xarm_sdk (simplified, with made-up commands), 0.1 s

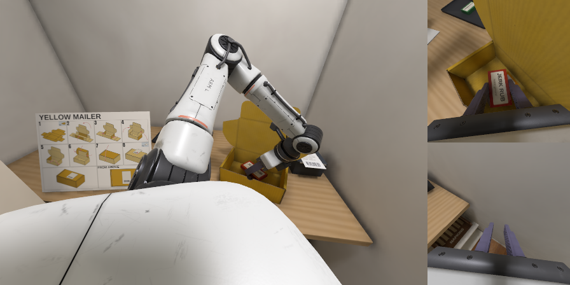R 425 -12 1002, 62 10 -78, 12 -99 -3, 30. L 329 486 902, -21 51 -84, 92 38 0, 55. Base. Head 80 33. Camera 86 88 1314, 15 83 -54, 98 -18 0
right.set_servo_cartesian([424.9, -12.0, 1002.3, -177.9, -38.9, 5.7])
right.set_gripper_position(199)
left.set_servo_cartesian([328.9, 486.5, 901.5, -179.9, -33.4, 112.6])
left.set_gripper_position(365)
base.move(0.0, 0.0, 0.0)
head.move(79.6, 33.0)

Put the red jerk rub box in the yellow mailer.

right.set_servo_cartesian([424.8, -12.0, 1002.3, -177.9, -39.0, 5.7])
left.set_servo_cartesian([328.8, 486.6, 890.6, -180.1, -32.7, 112.7])
left.set_gripper_position(471)
base.move(0.1, 0.0, 0.0)
